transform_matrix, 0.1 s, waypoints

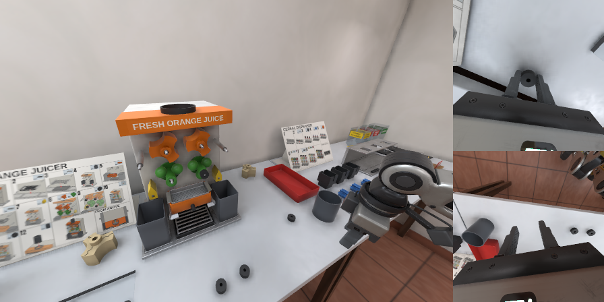R 357 -337 192, 15 1 -99, -64 77 -9, 42. L 362 637 17, 0 0 -100, -81 -59 0, 31. Base. Camera 132 -8 541, 90 -8 -42, -9 -100 0
right matrix: -0.756 -0.636 0.153 0.357 -0.643 0.766 0.008 -0.337 -0.122 -0.092 -0.988 0.192; gripper: 0.042
left matrix: 0.587 -0.810 0.004 0.362 -0.810 -0.587 0.000 0.637 0.003 -0.003 -1.000 0.017; gripper: 0.031
base: 0.000 0.000 0.000

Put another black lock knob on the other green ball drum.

right matrix: -0.755 -0.634 0.168 0.357 -0.642 0.767 0.005 -0.337 -0.132 -0.104 -0.986 0.192
left matrix: 0.584 -0.812 0.004 0.362 -0.812 -0.584 0.000 0.637 0.003 -0.003 -1.000 0.047; gripper: 0.000
base: 0.000 0.000 0.001
